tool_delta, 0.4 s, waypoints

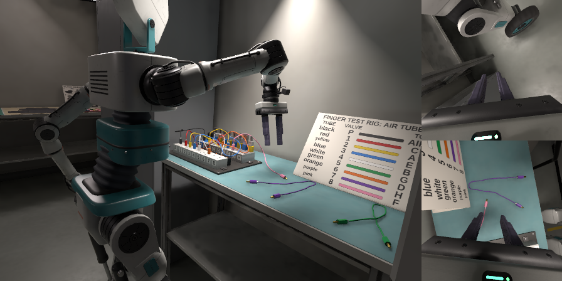R 273 216 1005, 11 96 -25, -93 1 -37, 50. L -497 694 1165, 49 85 17, -82 52 -23, 30. Base. Camera 1207, 1 21 98, 100 -5 0

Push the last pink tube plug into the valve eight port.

R540480533500551496500 L500500500 B500500500
